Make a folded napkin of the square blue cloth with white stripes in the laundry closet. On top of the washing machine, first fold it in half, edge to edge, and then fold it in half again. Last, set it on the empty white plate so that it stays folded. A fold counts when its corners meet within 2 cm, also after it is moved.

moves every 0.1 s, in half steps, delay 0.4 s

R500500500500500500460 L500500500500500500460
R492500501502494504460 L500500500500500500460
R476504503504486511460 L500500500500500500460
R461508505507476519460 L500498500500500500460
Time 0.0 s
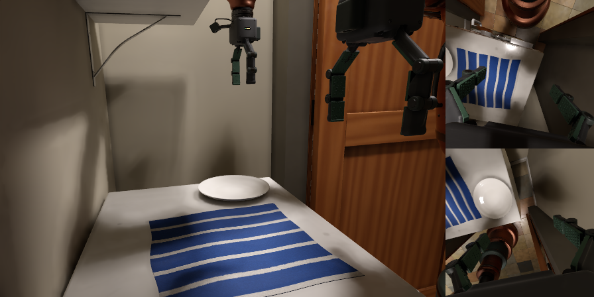C512 R520498477500600499478501597138e569442407 L555515355500600500523500403138e607379334

R448510508510468525460 L500498500500500500460
R441510509512464529460 L502498501500500500460
R438510510513462530460 L502500501500500500460
R437512508513460530460 L502500501500500500460
R437512508513460530460 L500500500500500500460
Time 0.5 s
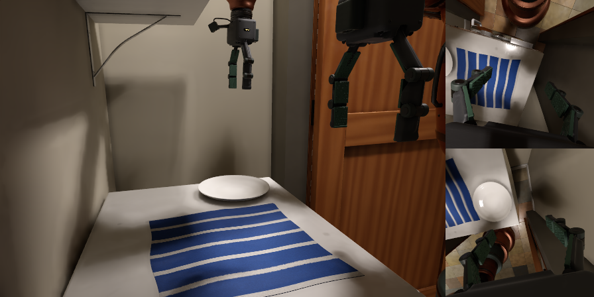C512 R515499478492600502468496595105e570443406 L555515355500600500523500403110e607379334

R437512508513460530460e501510498 L501500498500500500460
R435512510512462532461 L501500498500500500460
R438510510512462532500 L501500498500500500465
R441510509512464529500
R448508508512468526500
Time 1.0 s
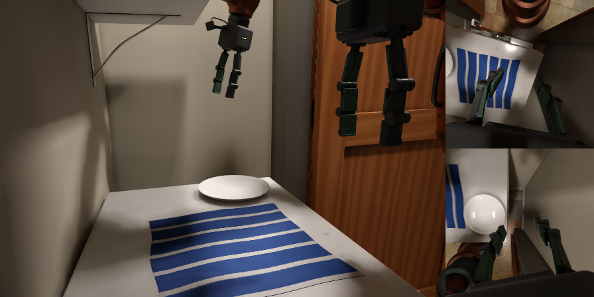C512 R503501480472596506447480582060e570446405 L555515355500600500523500403065e607379334

R455508506509472524500
R468506503507480517500
R482502503504488511500
R492500501
hold
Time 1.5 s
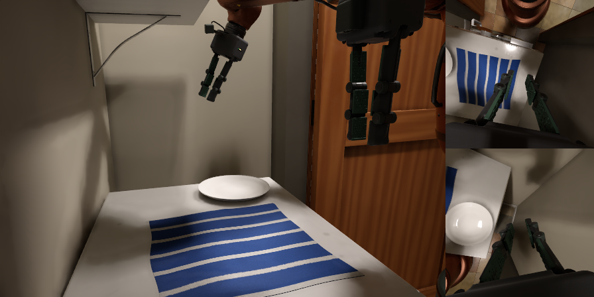C512 R491503482454588504435463566030e570448406 L555515355500600500523500403030e607379334

hold
hold
hold
R500500503
R498500509499504502500
R495500517497508503500e494520513
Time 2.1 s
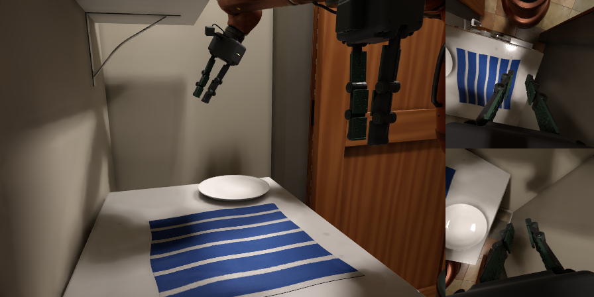C512 R489504482449586503433459562030e569449406 L555515355500600500523500403030e607379334

R492500527493512505500e491534519
R490500536491516508500e488550529
R487502542489520509500e487562536
R485502548488522511500e490576539
R482502548487522512500e492586546
R482504545487522512500e495600554
R480508538485518511500e502610561
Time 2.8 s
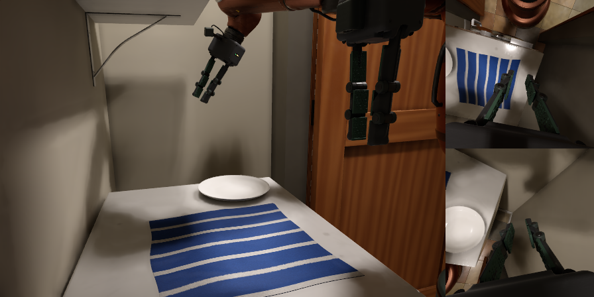C512 R488504486447585504439459568030e568456410 L555515355500600500523500403030e607379334

R480516525484516510500e508618566
R481522510483510507500e516622573
R482532490483506504500e526626576
R484540470482500500500e533626580
R488550447480496496500e542622582 L500498500
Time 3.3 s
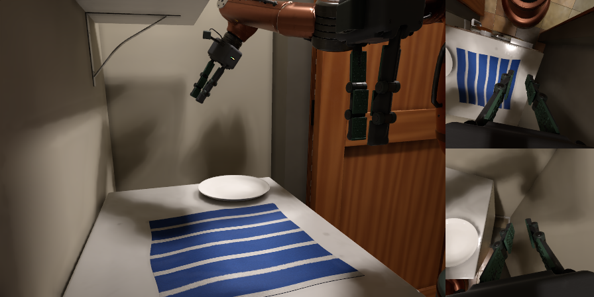C512 R484505495442581505452462579030e567474421 L555515355500600500523500403030e607379334

R494560425478490491500e546614583
R503572406478486486500e551604582
R514584393479484479500e553594579
R528594386480484474500e554584574
R544604387481484470500e554574572
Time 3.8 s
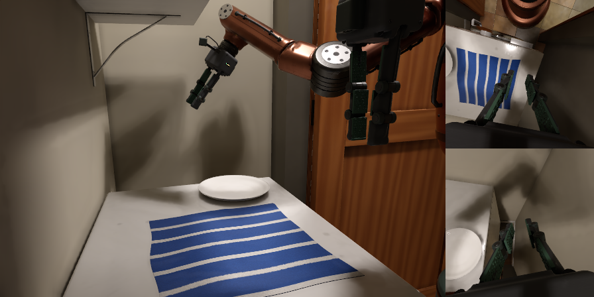C512 R480511492442581497455471584030e573498436 L555515355500600500523500403030e607379334

R558608391482484466500e552566565
R569608403486484464500e549556559
R574602416488486465500e544546552
R571592432491488468500e541538544
R563576446493492472500e533528535
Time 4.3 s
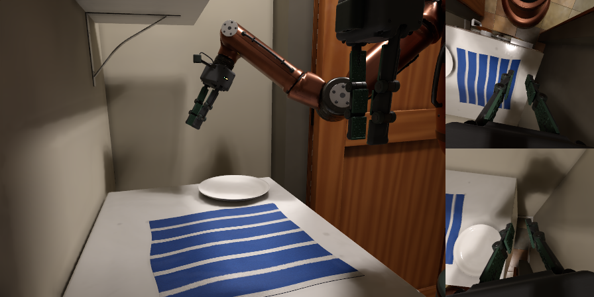C512 R484528471456588482444489582030e584514450 L555515355500600500523500403030e607379334

R551558463494494479500e523520525
R534536477496496486500e514512518
R519518487497498492500
hold
hold
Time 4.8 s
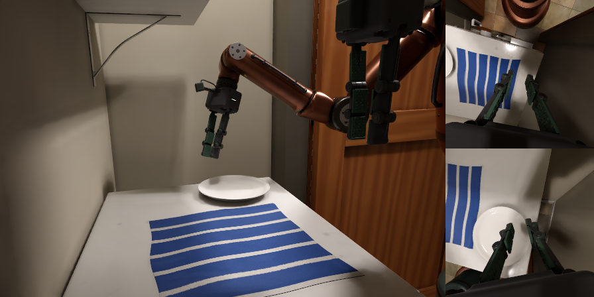C512 R497547457477594474438507578030e591522458 L555515355500600500523500403030e607379334

hold
hold
hold
hold
R497498495
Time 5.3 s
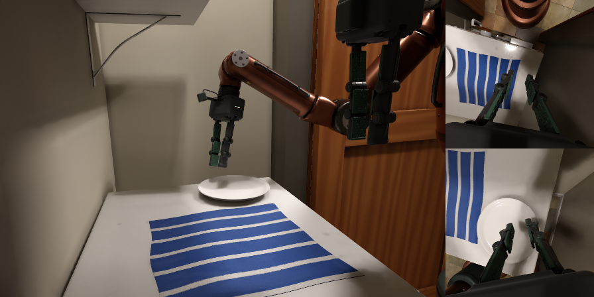C512 R500550454482594472437511577030e592522459 L555515355500600500523500403030e607379334

R489494485500500503500
R478486470502500504500e490492502
R464480453502502507500e483488504
R453472435503502508500e478482507
R445468414504504511500e473476503
R440464396504504514500e469472502
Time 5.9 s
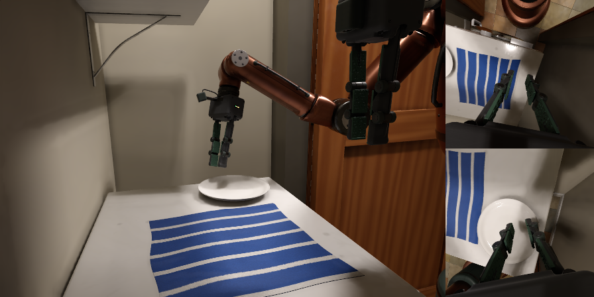C512 R499550453482594472437511577030e592522458 L555515355500600500523500403030e607379334

R439466382502506515500e468468503
R438468371500506516500e463464505
R443474365500508516500e461460505
R450482360498508514500e459458507
R459494362498510514500e461456508
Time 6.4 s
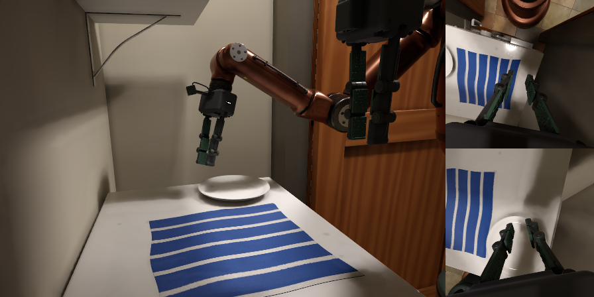C512 R489544439476594475438505579030e586517459 L555515355500600500523500403030e607379334

R468506370497512513500e460454510
R474518384496514510500e461452511
R479530399495516509500e463452512
R483542419495518506500e464452514
R485548439495520506500e467452516
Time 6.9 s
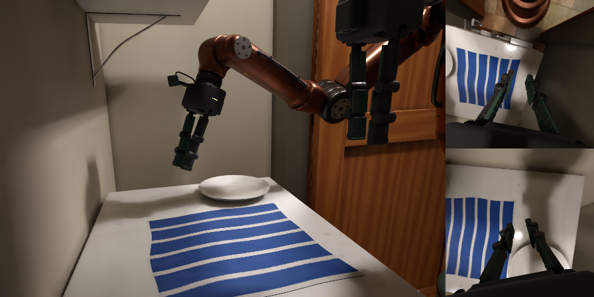C512 R478540413466591477443499582030e578508460 L555515355500600500523500403030e607379334

R485554460495520503500e470454516
R485556481495522503500e473456516
R484554497496522502500e475458516
R484550510496522502500e480462517
R483544520496520502500e481464515
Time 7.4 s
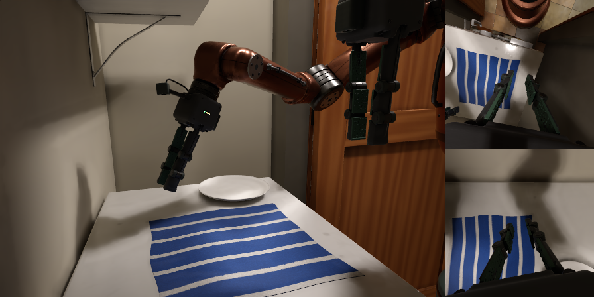C512 R474547395459589480453498588030e571499462 L555515355500600500523500403030e607379334

R485538524496518502500e485470514
R486530525497514503500e488474514
R490524520499512502500e492482509
R491516516e495486506
hold
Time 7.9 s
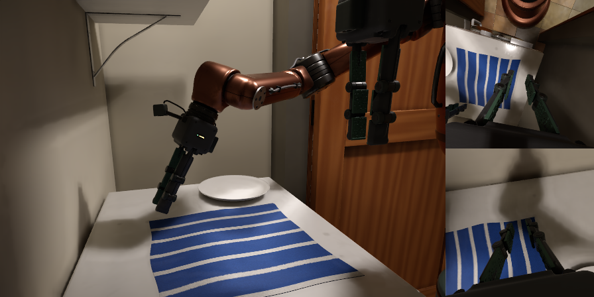C512 R471557395455588485466499594030e567491465 L555515355500600500523500403030e607379334

hold
hold
hold
L502500501
L506506502497506497500
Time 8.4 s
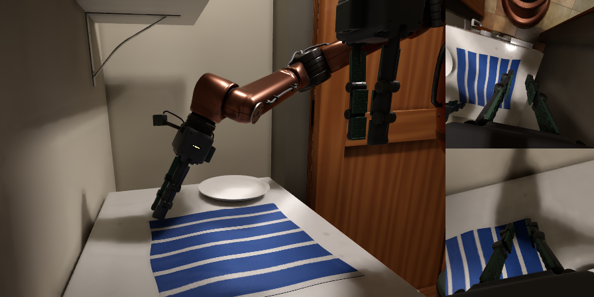C512 R469561399453588487472500596030e566489466 L555515355500600500523500403030e607379334

L512520508489516491500e482520508
L521536513479530484500e467540513
L524550518469544478500e449564519
L521558524460556476500e439584524
L508560531453564477500e431604530
L494554540449568485500e431616530
L478542550450566493500e437620532
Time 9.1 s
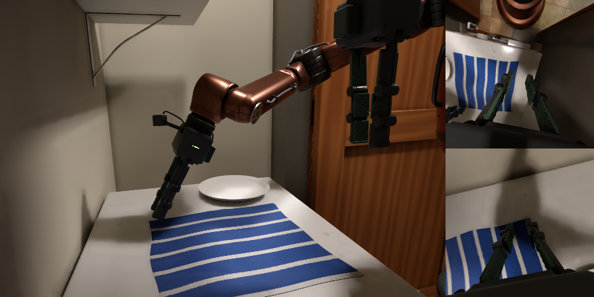C512 R469561399454588487472500596030e566489465 L557518356505600493513493401030e603384336

L465530557456560501500e447616530
L461518559464550508500e458604527
L465510552474538509500e470584522
L474504539484524510500e481558515
L486500522e489534509
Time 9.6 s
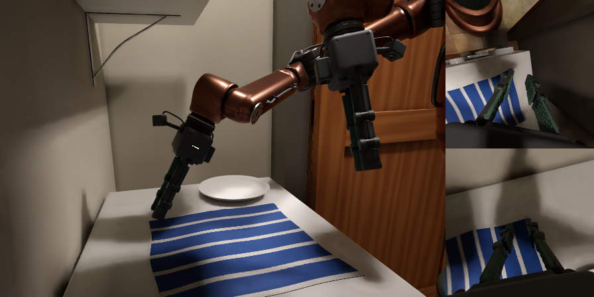C512 R468561399454588487472500596030e566489466 L557528363507591460470463412030e591405342

L494498510496506505500
hold
hold
hold
hold
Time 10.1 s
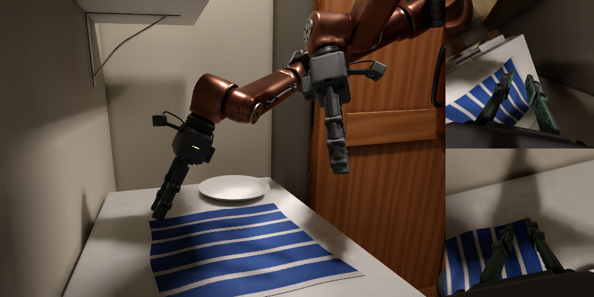C512 R469561399454588487472500596030e566489466 L551530371492584447455449426030e587416345

L500502500
L499508504500502500500e497512497
L495516512502506501500e491528498
L493526523502510504500e488544492
L488536535502514507500e485560492
L486544546503516508500e484578488
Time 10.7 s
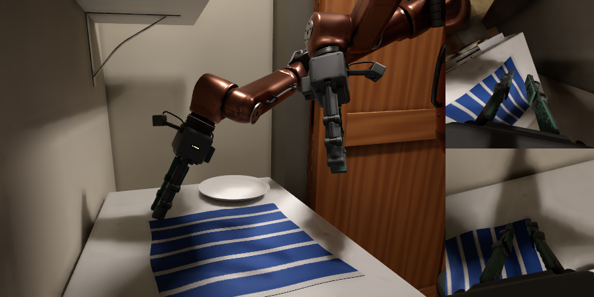C512 R469561399454588487472500596030e566489466 L551530371491584446455449427030e587417345

L483552559505518512500e483596485
L482556569508520515500e486610485
L481558579513518519500e489624488
L481556585514516523500e496632486
L482550588517512526500e503644487
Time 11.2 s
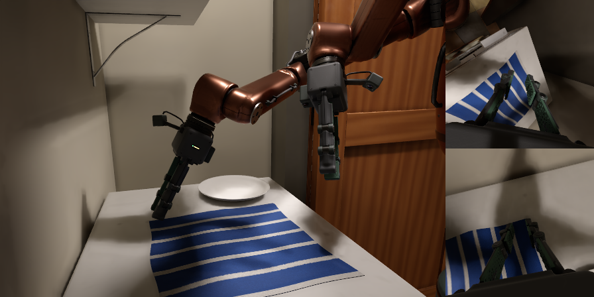C512 R469561399454588487472500596030e566489466 L549536377485584448451448430030e584429343

L483544589519508530500e512652489
L484536585520504531500e522656490
L486528576522498535500e532658494
L489518565522490535500e541654496
L492512549522484535500e549648498
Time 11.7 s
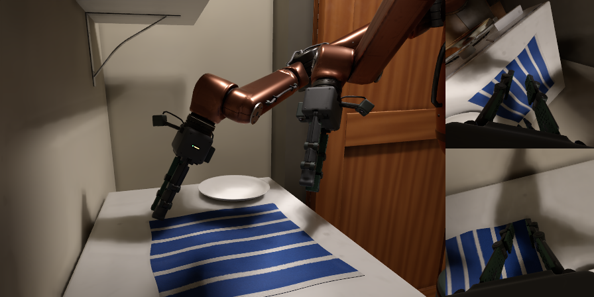C512 R468561399454588487472500596030e566489465 L546547393469585457451447431030e583454341

L492506533521478534500e555640501
L494502516519474533500e561628503
L499500502516472530500e561616506
L502498491513472528500e561604506
L506498484510472525500e557590508
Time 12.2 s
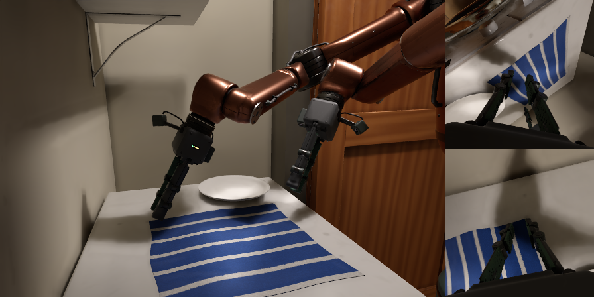C512 R469561399454588487472500596030e566489466 L544551406453582468465449421030e590483341

L509498481508474521500e553574509
L509498478507476517500e546558508
L507500480504482511500e536544508
L506500484502488507500
hold
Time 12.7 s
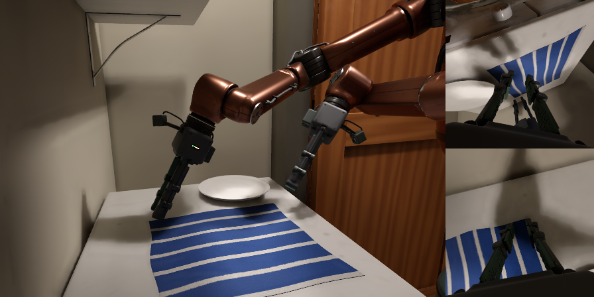C512 R469561399454588487472500596030e566489466 L543551406445576467489454412030e602503342

L503500497500496503500
hold
hold
hold
hold
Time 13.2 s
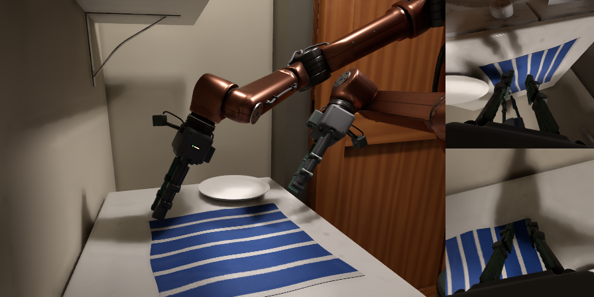C512 R469561399454588487472500596030e566489465 L544551403444574463501456410030e606509343

L492504509509498502500
L483510520519496503500
L472518529530492502500
L467522535537492503500
L464524538540490503500
